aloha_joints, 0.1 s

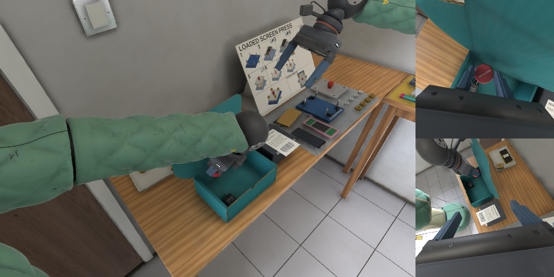R joints 120 63 -96 112 -46 71 -37, 661 -221 312, 3 64 -77, 100 -5 0, 110. L joints 128 29 -117 127 -94 79 120, 639 59 120, 44 21 -88, 43 -90 0, 42. Torso joints 459. Base. Camera 247 250 639, 67 -30 -68, -48 -87 -9
[2.230, 0.509, -2.044, 2.221, -1.645, 1.374, 2.086, 0.39, 2.100, 1.092, -1.678, 1.956, -0.806, 1.240, -0.642, 1.00, 0.459, 0.000, 0.000, 0.000]

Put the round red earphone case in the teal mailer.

[2.219, 0.506, -2.050, 2.223, -1.660, 1.370, 2.094, 0.38, 2.099, 1.093, -1.678, 1.955, -0.805, 1.240, -0.644, 1.00, 0.459, 0.000, 0.000, 0.000]
